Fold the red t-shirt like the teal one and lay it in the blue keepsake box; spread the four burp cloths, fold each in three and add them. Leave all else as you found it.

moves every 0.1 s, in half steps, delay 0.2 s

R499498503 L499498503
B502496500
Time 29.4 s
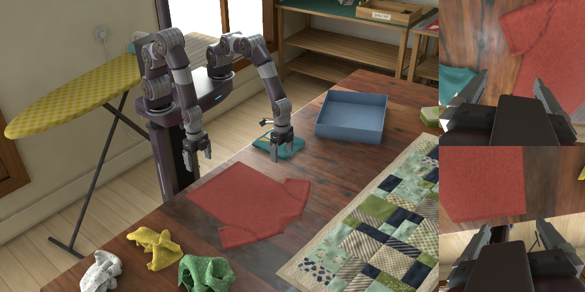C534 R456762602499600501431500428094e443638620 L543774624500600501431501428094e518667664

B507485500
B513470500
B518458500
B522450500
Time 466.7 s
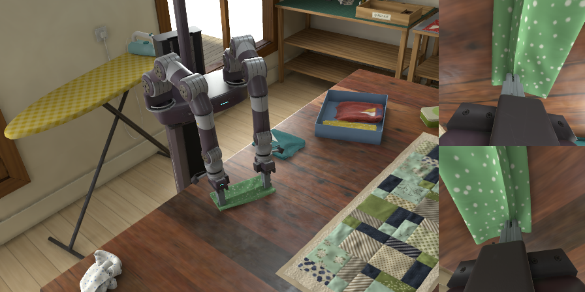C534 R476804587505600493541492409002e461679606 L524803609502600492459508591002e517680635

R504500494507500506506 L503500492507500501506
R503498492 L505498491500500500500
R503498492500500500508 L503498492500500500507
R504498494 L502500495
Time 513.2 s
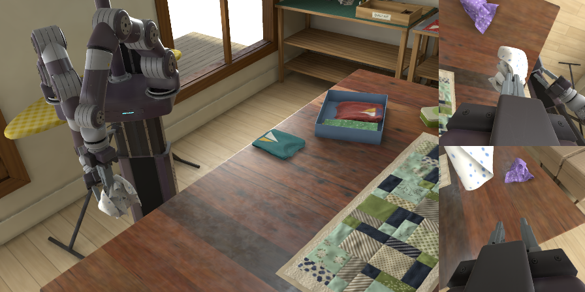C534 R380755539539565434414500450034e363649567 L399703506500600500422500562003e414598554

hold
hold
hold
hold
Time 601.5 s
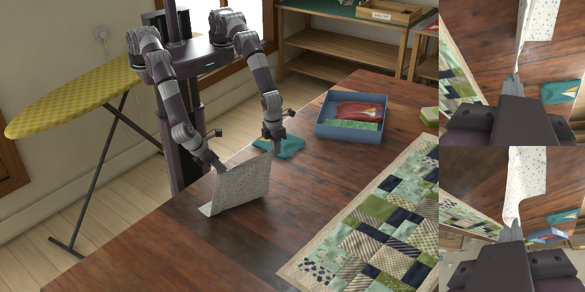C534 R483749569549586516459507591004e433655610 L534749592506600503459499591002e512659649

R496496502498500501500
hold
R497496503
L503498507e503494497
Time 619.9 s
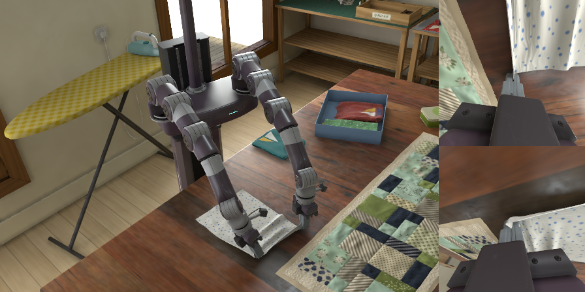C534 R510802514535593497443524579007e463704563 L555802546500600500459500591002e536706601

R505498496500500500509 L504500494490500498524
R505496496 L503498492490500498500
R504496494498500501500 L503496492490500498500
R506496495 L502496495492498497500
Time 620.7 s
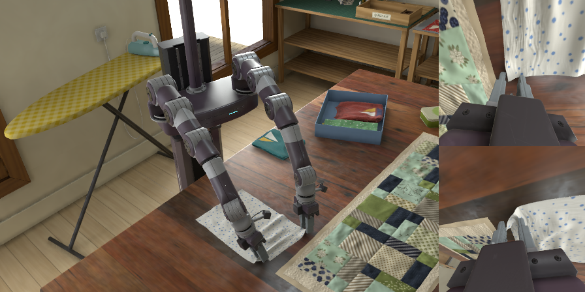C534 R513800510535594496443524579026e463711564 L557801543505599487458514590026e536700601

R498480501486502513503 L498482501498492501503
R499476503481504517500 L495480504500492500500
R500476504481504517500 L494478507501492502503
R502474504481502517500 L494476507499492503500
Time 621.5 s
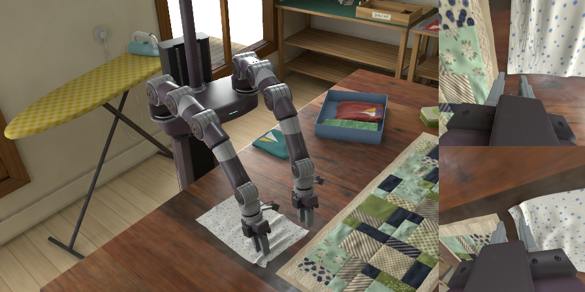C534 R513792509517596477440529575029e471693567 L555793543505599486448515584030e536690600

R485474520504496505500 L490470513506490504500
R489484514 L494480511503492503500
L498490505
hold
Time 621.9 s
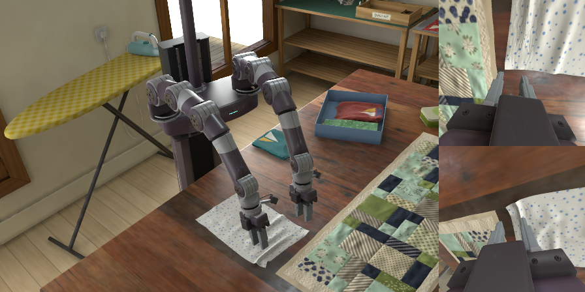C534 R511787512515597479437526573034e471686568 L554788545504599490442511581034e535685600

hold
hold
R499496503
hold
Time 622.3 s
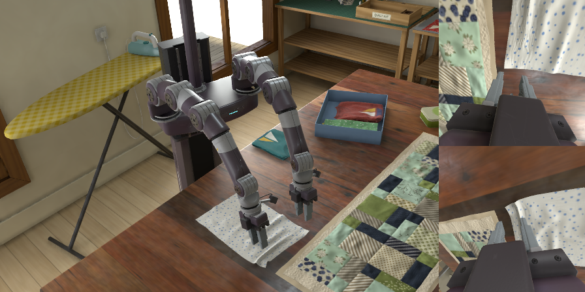C534 R511788512515597479437526574034e471686568 L554788545503599490441510580034e535685600

hold
hold
B501496503
B504486513
B509471526
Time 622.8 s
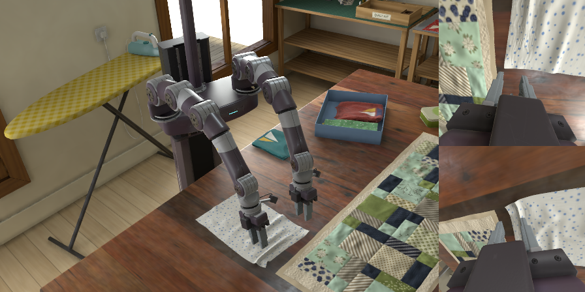C534 R511787512515597479437526574034e471686568 L554788545503599490441510580034e535685600

B513458538
B517449547
B518445551
B518446549
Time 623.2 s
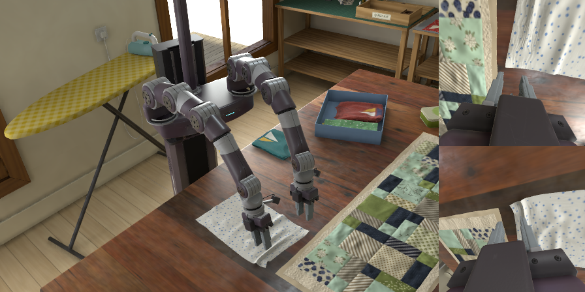C534 R514787507516597480431526568034e470686557 L554788544504599490435510575034e530685596

B516452544
B512463535
B507477522
B503490509
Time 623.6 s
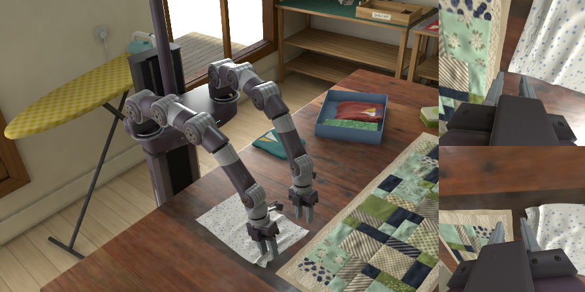C534 R519788499519597483423526558034e469686544 L554788541506599491425510566034e524685591

hold
hold
hold
hold
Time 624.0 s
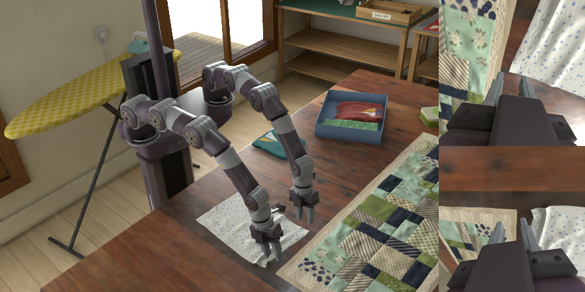C534 R521787498519597483421526556034e469686543 L555788541506599491423510564034e523684590

R480506518509510505500 L488504497504508500500
R465514540516520511500 L479512498508514503500
R461524546518526516500 L479520503509518505500
R464534542518524516504 L483528506509516505504
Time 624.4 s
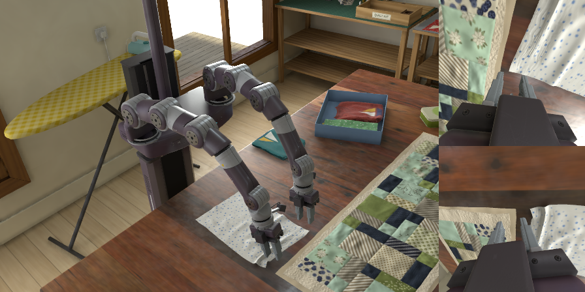C534 R519788500516598486423521561034e469685543 L554789540505600493426509567034e522687589

R467550534518520516500 L486542508509514505500
R472560526515516515500 L487552510508510503500
R482552514511510510500 L490546507503506503500
R493534508 L495532504
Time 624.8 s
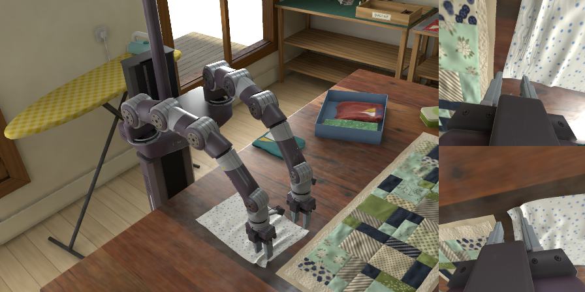C534 R512797508503600497433504574038e470694543 L550796542501600499433501575038e521697588

R497522503 L499522503
R499516503 L499516503
R499510503 L499510503
R499506503 L499506503
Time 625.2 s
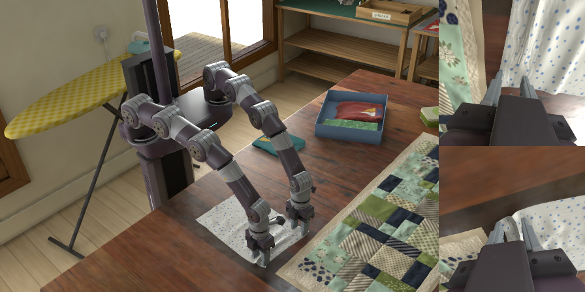C534 R510804509500600500435500576038e470700543 L550803542500600500435500576038e521702588

R500502500
hold
hold
hold
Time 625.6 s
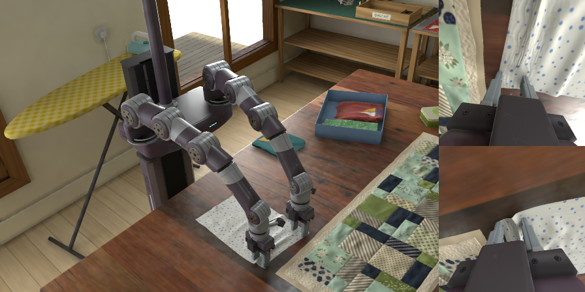C534 R510806509500600500435500576038e470703543 L550804542500600500435500576038e521704589

R498502501
R498504501
R498504501500500500497
R498504501500500500496
hold
R498504501499500498503
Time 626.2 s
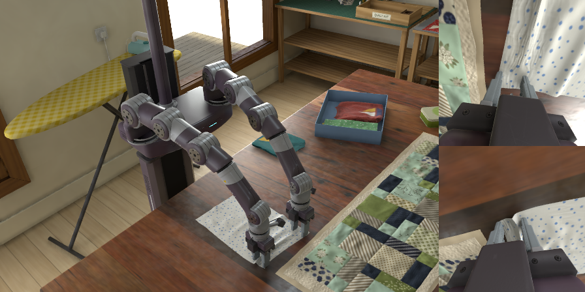C534 R510806509500600501435499576035e469704543 L550804542500600500435500576038e521705589

hold
hold
hold
hold
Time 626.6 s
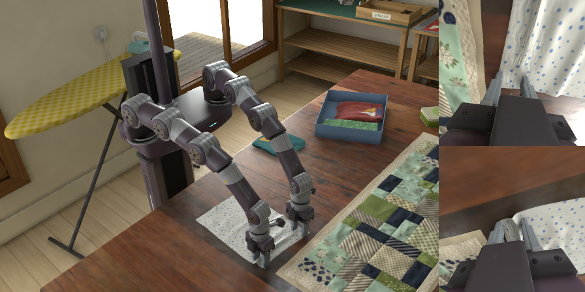C534 R510806509500600500435500576038e469703543 L550804542500600500435500576038e521705589

R496504506500500500496 L496504506500500500495
R493504510500500500490 L493504510500500500490
R492504510 L492504510
R493504508500498500497 L493504508500500500496
R493504508 L493504508
R493504508500500500496 L493504508500500500496
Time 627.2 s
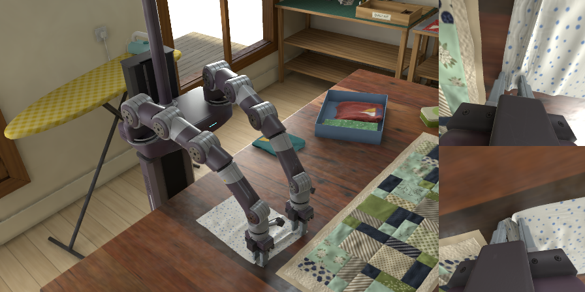C534 R510806510500600500435500576024e470701543 L549804543500600500435500576024e521703588

R493504508 L492504510
R494504507500500500496 L493504510500500500496
R493504508 L493504510
R493504508500500500495 L494504507501500502496
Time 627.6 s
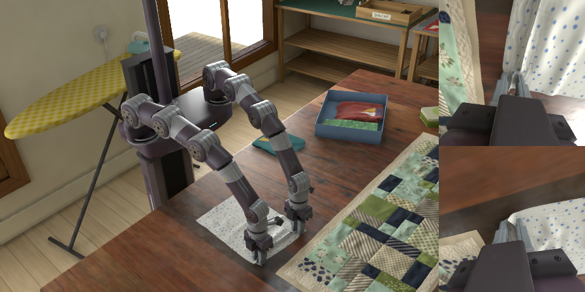C534 R509806511500600500435500576017e470700543 L548804544500600500435500576016e521701588

R493504508 L493504508
R494504507500500500494 L493504508500500500494
R493504508500500500494 L493504510500500500494
R493504508 L493504510
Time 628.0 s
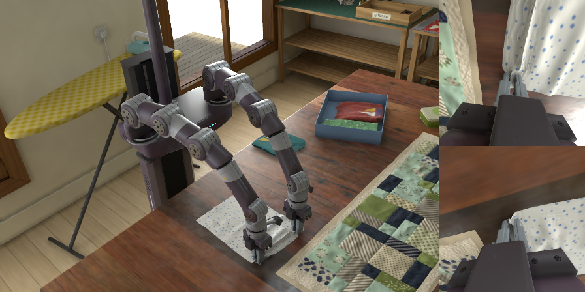C534 R508806512500600500435500576004e470699544 L548804544500600500435500576003e521700588

R493504508 L493504510
L494504507
hold
hold
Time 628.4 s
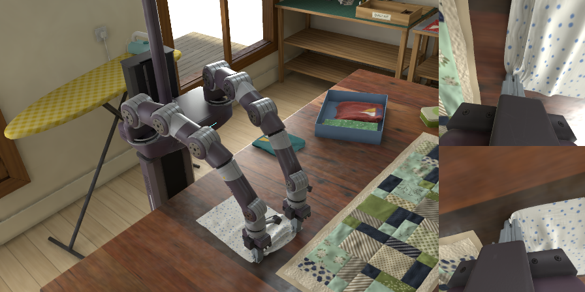C534 R508806512501600499435501576003e470698544 L547804545500600500435500576003e521699588

hold
R492482506 L493482508
R486458508 L489460514
R486440508 L487442515
R482438513 L484442518
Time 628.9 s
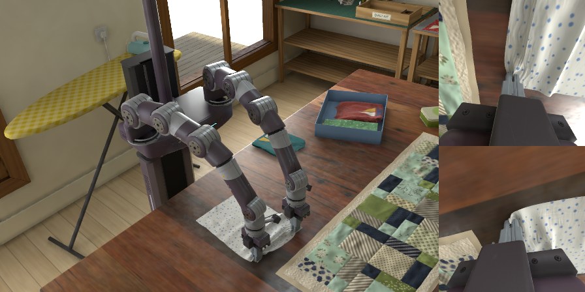C534 R507802513500600500435501576003e470692544 L546801546500600500435500576003e521693588

R481442515 L481444522
R480444518 L479446522
R479446521 L479446522
R474448525 L477448526
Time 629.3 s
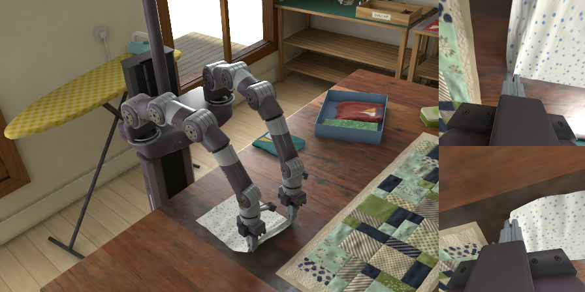C534 R503790516501600499435501576003e469678545 L542789550500600499435501576003e519679589

R471450528 L476448529
R470448531 L474448529
R470448531 L473448532
R467448530 L471448533
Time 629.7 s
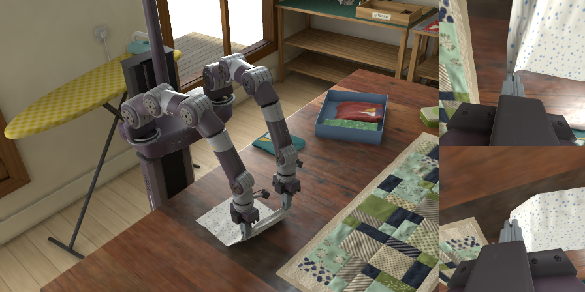C534 R498780521501600499435501576003e466665547 L537778555500600499435501576003e516666592

R467448530 L471446533
R468448532 L470446531502500499495
R468446532 L471446533
R467446534 L469446534
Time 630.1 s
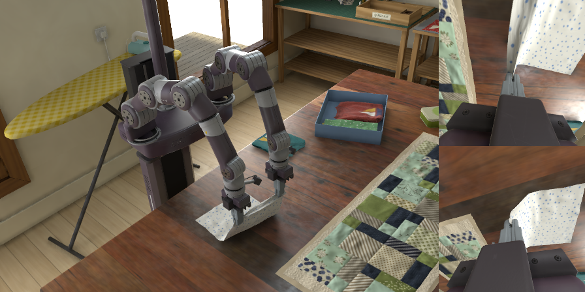C534 R492769527501600499435501576003e461653552 L531768562501600499435501576002e512653597

R465448535 L467446534
R467450534 L467450534
R478468523 L479468522
L492488510
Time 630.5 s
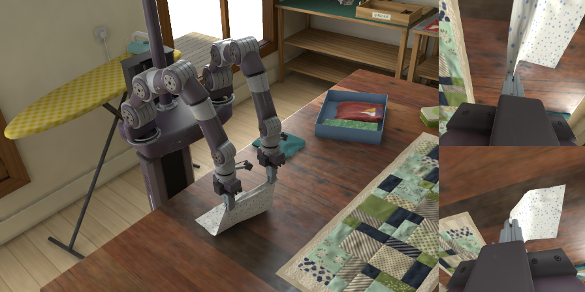C534 R485758534501600499435501576003e455641558 L525757568501600500435501576002e507642603

L501498502
hold
hold
R497496503 L497498503500500500500
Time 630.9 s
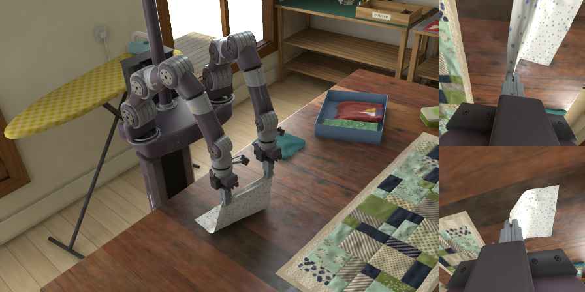C534 R484757535500600500435500576003e454640559 L524756569500600500435500576002e506641604

hold
B495500500
B482500500
B466500499
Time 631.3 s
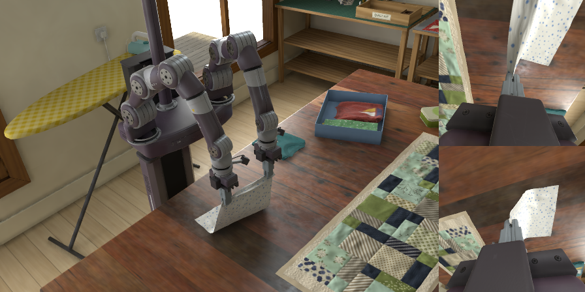C534 R484757535500600500435500576003e454640559 L524756570500600500435500576002e506641605

B453500499
B447500499
R495496504500500500500 B447501499
B455501499
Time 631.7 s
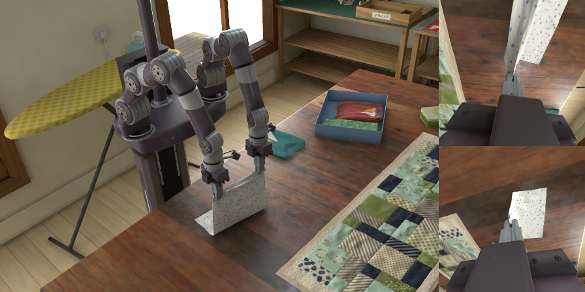C534 R472757549500600500435500576003e442639573 L512755583500600500435500576002e494640618

B470500500
R507504492 B487499500
hold
hold
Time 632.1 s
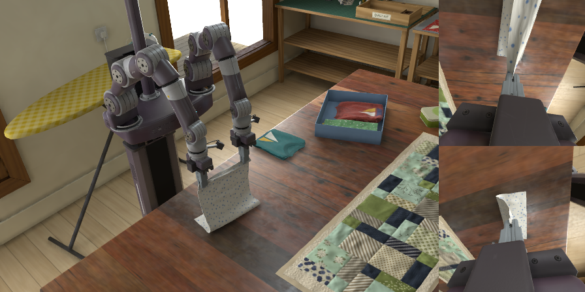C534 R462756560500600500435500576003e433640582 L502755594500600500435501576002e486641628

hold
hold
hold
hold
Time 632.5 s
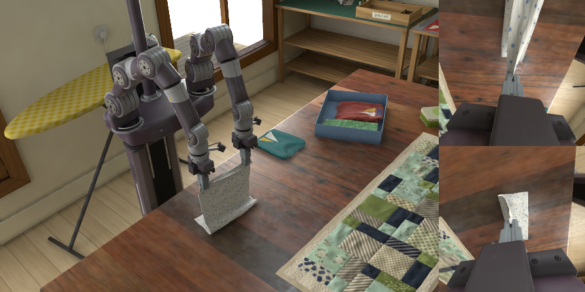C534 R463757558500600500435500576003e433640582 L504756592500600500435500576002e486641628

hold
hold
hold
hold
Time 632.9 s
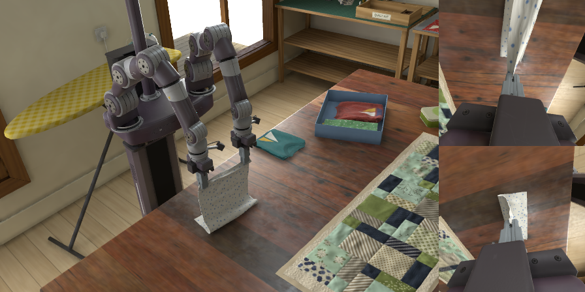C534 R463757559500600500435500576003e433640582 L503756593500600500435500576002e486641628

hold
hold
hold
hold
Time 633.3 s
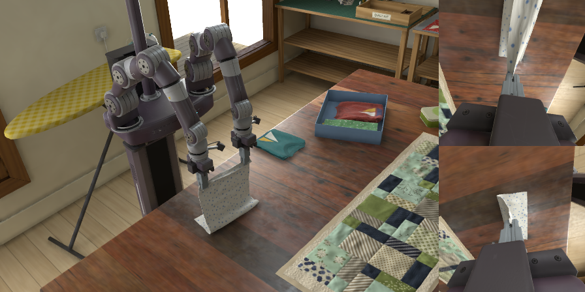C534 R463757559500600500435500576003e433640582 L503755593500600500435500576002e485641628

hold
hold
hold
hold
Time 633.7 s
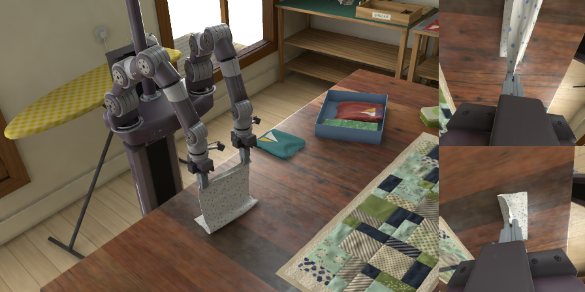C534 R463757559500600500435500576003e433640582 L503756593500600500435500576002e486641628

R505496496500502500500 L506496493500502500500
R510494489 L513496485
R513494485500504500500 L520496480500504500500
R515494485 L519496478
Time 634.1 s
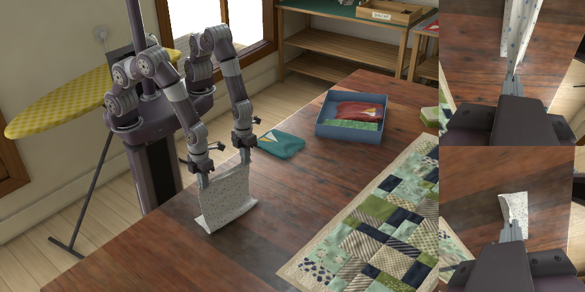C534 R464756557500600500436500577003e434641582 L505755591500600500436500576002e486642627

R514494483498504501500 L517494479499504498500
R512496484 L517496479497504499500
R514496483499504498500 L516496477498504501500
R514496483 L518498477
